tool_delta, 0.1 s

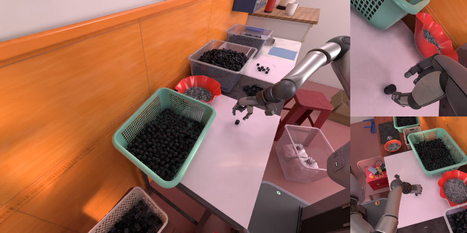R 294 500 497, -5 100 -3, -78 -2 62, 21, tips 13 16 104, 13 63 106, 5 37 62, -8 34 55. Camera 556, 0 71 70, 100 0 0

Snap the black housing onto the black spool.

R500500498502494492499t500501500m500500500r500500499
